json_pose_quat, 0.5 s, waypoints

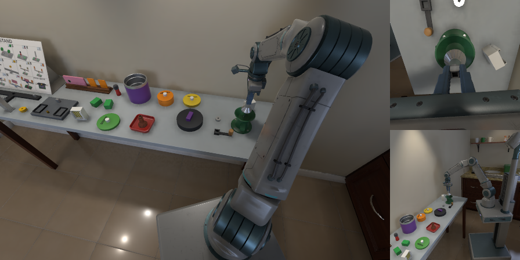R 520 -267 982, -1 -2 -100, 91 -41 0, 16. Base. Head -15 51. Camera -3 130 1514, 61 -16 -78, -26 -97 0
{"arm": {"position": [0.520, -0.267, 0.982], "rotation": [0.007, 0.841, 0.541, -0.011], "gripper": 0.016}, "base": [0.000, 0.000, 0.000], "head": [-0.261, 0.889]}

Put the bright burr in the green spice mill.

{"arm": {"position": [0.521, -0.266, 0.970], "rotation": [0.005, 0.840, 0.542, -0.012], "gripper": 0.000}, "head": [-0.260, 0.887]}
